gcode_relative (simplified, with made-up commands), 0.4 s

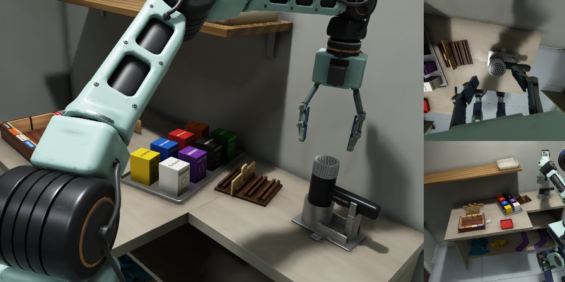R 637 -74 220, 0 0 -100, 23 -97 0, 90. Base. Camera -168 -334 556, 75 52 -41, 59 -81 5

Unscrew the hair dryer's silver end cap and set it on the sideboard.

G91 G1 X0.2 Y-0.2 Z0.0 A-0.1 B0.0 C-4.8 S90.0
